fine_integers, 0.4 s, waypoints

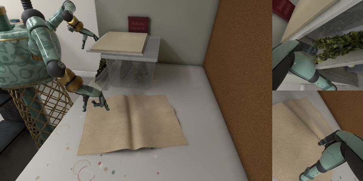R 247 -549 71, 1 -7 -100, 94 -34 3, 54, tips 13 -6 105, 12 84 105, 5 37 62. L 324 -55 147, 0 0 -100, -100 0 0, 81, tips 13 10 103, 18 -89 104, 3 -89 105. Camera 204 -1045 482, 32 76 -57, 92 -39 1
24715,-54881,7131,25232,17593,-508,5393,1255,-618,10454,1210,8397,10539,520,3673,6250,32433,-5501,14728,-22229,22186,54,8060,1269,1030,10332,1783,-8901,10427,345,-8950,10526

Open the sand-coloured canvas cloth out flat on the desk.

23862,-54562,6803,24849,18266,-961,5405,1262,-623,10457,1215,8419,10538,521,3674,6261,32465,-5493,14739,-22235,22184,24,8060,1269,1030,10332,1783,-8901,10427,345,-8950,10526
